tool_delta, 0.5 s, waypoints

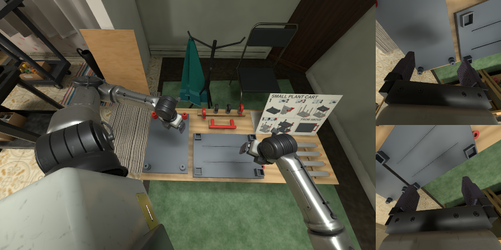R 294 584 135, 0 100 7, 90 3 -43, 94. L -72 607 293, 8 100 2, 86 -6 -50, 94. Base. Head 58 64. Camera 873, 0 90 44, 100 0 0

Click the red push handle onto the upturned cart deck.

R500499500500500500500 L500499500500500500500 B547469606
